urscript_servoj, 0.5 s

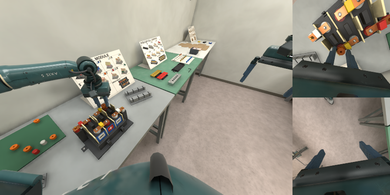R joints 122 63 -102 89 -76 107 -108, 451 -387 297, -1 -1 -100, 71 70 -1, 110. L joints 100 57 -102 106 -85 85 -119, 449 269 133, 0 -1 -100, -23 97 -1, 31. Torso joints 411. Base. Camera 113 8 497, 75 8 -66, 10 -99 0
servoj([2.1253, 1.0977, -1.7850, 1.5511, -1.3270, 1.8651, -1.8854]) # right
rq_move(0) # right
servoj([1.7516, 0.9955, -1.7839, 1.8415, -1.4863, 1.4818, -2.0789]) # left
rq_move(183) # left
set_torso([0.411])
set_base([0.000, 0.000, 0.0000])

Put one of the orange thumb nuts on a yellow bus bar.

servoj([2.1246, 1.0983, -1.7854, 1.5520, -1.3274, 1.8640, -1.8853]) # right
servoj([1.7588, 0.9922, -1.7954, 1.8368, -1.4798, 1.4775, -1.6613]) # left
set_base([0.000, 0.000, -0.0001])
